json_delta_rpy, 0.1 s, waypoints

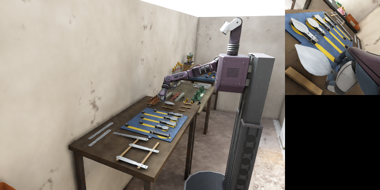R 499 -202 883, 1 5 -100, 19 98 5, 7, tips 14 25 90, 15 52 92, 5 37 56, -8 35 50, -18 34 45. Base. Camera 243 1307 1462, 27 -91 -32, -96 -29 1

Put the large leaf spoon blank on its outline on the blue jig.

{"arm": {"position": {"x": -6.8, "y": 79.6, "z": 8.6}, "rotation": {"roll": 0.5, "pitch": 0.0, "yaw": 0.1}, "grip": 0.00, "thumb": {"thumb_x": 0.4, "thumb_y": 2.4, "thumb_z": -1.4}, "index": {"index_x": 0.3, "index_y": -3.9, "index_z": -1.8}, "middle": {"middle_x": -0.1, "middle_y": 0.0, "middle_z": 0.7}, "ring": {"ring_x": 0.0, "ring_y": 0.1, "ring_z": -0.1}, "little": {"little_x": 0.2, "little_y": 0.0, "little_z": -0.1}}, "base": {"forward": 0.2, "left": -0.9, "turn_left": 0.0}}
